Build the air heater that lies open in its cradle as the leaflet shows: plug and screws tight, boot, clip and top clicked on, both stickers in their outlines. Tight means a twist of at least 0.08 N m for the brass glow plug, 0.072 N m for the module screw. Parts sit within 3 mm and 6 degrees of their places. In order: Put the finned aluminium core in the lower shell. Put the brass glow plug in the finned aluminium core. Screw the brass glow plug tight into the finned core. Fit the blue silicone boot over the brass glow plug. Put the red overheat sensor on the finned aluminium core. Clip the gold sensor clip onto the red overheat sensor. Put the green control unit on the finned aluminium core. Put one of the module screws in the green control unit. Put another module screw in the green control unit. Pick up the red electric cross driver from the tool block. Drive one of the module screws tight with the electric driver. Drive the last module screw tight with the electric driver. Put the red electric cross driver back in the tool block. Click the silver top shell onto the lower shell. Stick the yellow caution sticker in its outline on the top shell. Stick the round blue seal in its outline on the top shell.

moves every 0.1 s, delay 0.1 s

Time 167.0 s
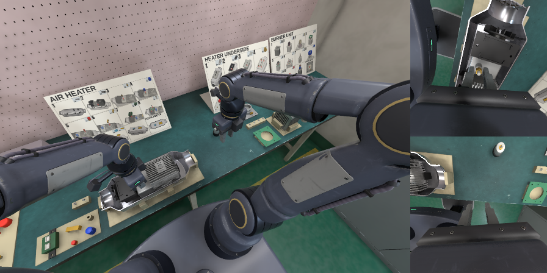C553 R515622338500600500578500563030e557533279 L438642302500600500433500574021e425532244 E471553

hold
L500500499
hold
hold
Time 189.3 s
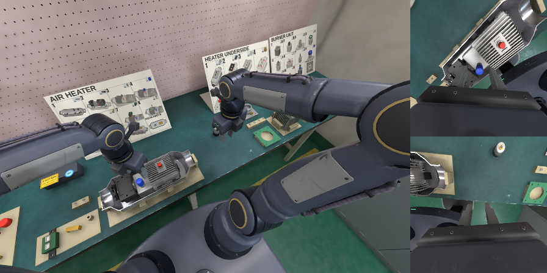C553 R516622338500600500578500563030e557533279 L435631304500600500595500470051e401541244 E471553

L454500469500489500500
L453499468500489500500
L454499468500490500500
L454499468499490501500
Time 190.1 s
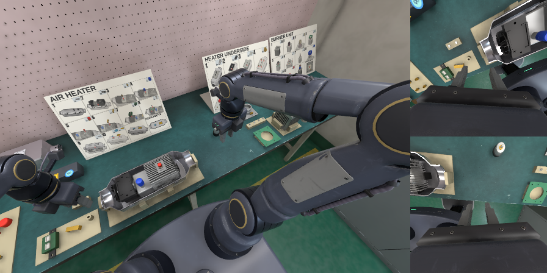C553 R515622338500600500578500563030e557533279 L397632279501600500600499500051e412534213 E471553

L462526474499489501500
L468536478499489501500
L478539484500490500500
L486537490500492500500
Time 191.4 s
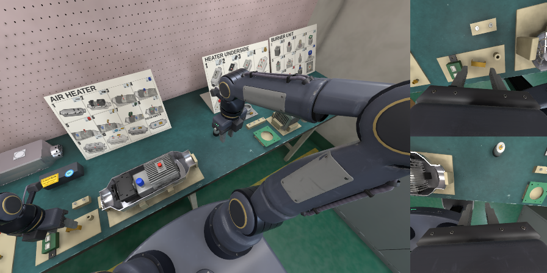C553 R515622338500600500578500563030e557533279 L380655268500600500598500520051e402539218 E471553

L500519501
L501517500
L501514499
L501509499
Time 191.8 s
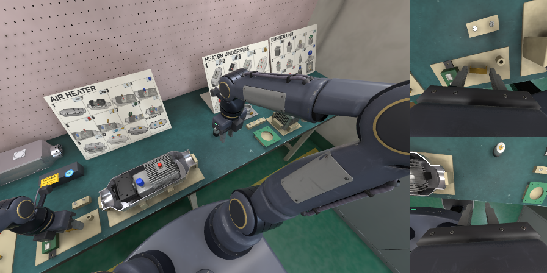C553 R516622338500600500578500563030e557533279 L380663268500600500598500518051e395543221 E471553

L500505499
hold
hold
hold
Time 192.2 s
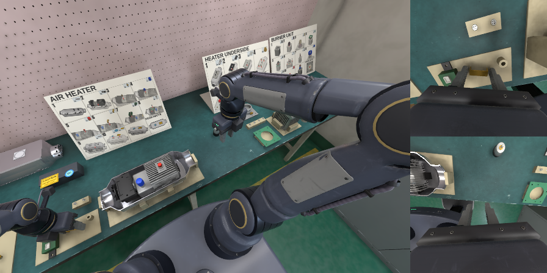C553 R516622338500600500578500563030e557533279 L380665268500600500598500518051e393544222 E471553

L501499500500500500460
L501499500500500500460
L501499499501500500460
L500500499501500500460
L500500499500500500490
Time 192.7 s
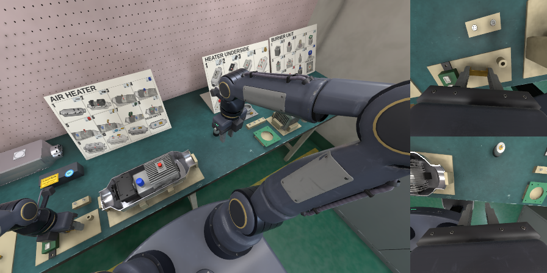C553 R516622338500600500578500563030e557533279 L380665268500600500598500518040e393544222 E471553

L500499500500500500490
L501500500500500500490
hold
hold
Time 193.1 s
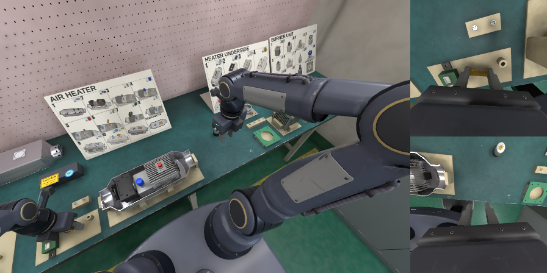C553 R516622338500600500578500563030e557533279 L380665268500600500598500518040e393544222 E471553

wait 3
L501486499500501500500
L504471501500503500500
L511457506500508500500
L519453511500513500500
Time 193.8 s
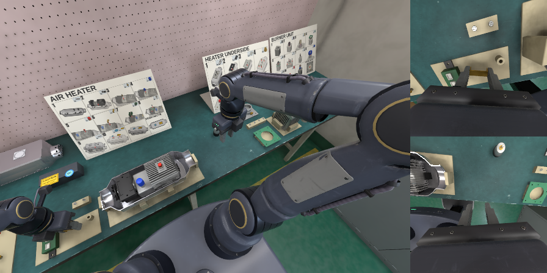C553 R516622338500600500578500563030e558533279 L380659268500600500599500516040e397541220 E471553

L523452514500518500500
L527453517500520500500
L532457520500521499500
L537466523500521499500
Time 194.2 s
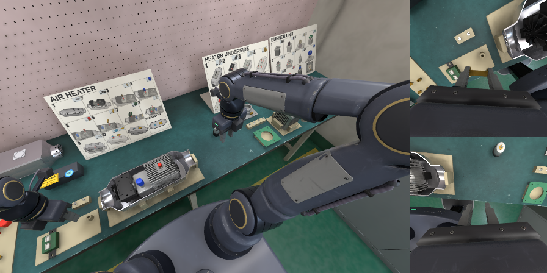C553 R515622338500600500578500563030e557533279 L389640274499600500600501493040e410535214 E471553

L543475527500522500500
L547485529500522500500
L548493530500520499500
L548497530500519499500
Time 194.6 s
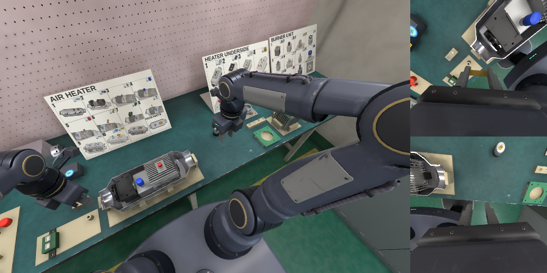C553 R515622338500600500578500563030e557533279 L405629284499600500593501464040e411535215 E471553

L548499530500519500500
L549500530500520500500e477512544
L549500531501520499500
L548500531501519499500
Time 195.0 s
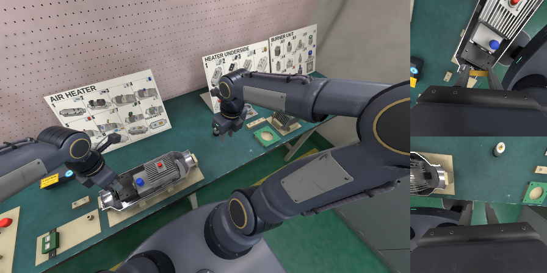C553 R515622338500600500578500563030e557533279 L425629297499600499580500439040e402538230 E471553

L548500530501519500500
L549500529500519500500
L543499526500517500500
L536499521501514500500
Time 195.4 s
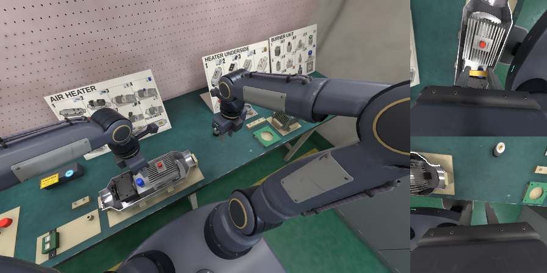C553 R515622338500600500578500563030e557533279 L445629310500600500560500420040e400544251 E471553

L522499513501509500500
L508500504
hold
hold
